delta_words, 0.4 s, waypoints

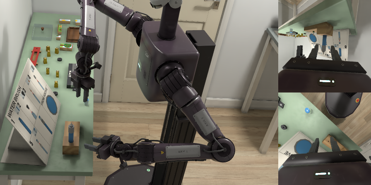R -127 1152 1458, -1 100 0, 76 0 -65, 38. L -56 1181 1189, -76 38 53, -57 0 -82, 42. Base. Camera 1298, 7 60 80, 99 -12 0

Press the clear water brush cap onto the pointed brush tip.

R right 13 down 48 away 119 ccw 5 L away 1 tipaway 0 B500500500
